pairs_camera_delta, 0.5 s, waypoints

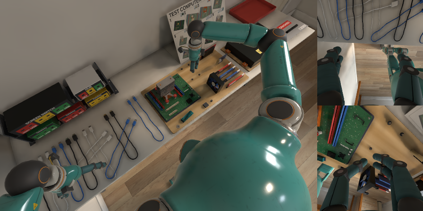R 193 -205 848, 16 49 86, 30 -85 43, 12, tips 0 -15 146, 12 14 147, -12 14 147. L -261 253 535, 5 43 90, 81 -54 21, 126, tips 0 75 145, 12 -74 147, -12 -74 147. Base. Camera 795, -5 -43 -90

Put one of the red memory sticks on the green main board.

R: position x=+135 y=-19 z=+5 rotation rx=-1.1 ry=-25.9 rz=-39.8 grip=-1 thumb thumb_x=+0 thumb_y=+0 thumb_z=+0 index index_x=+0 index_y=+0 index_z=+0 middle middle_x=+0 middle_y=+0 middle_z=+0 | L: position x=+0 y=+0 z=+0 rotation rx=+0.0 ry=-0.1 rz=+0.0
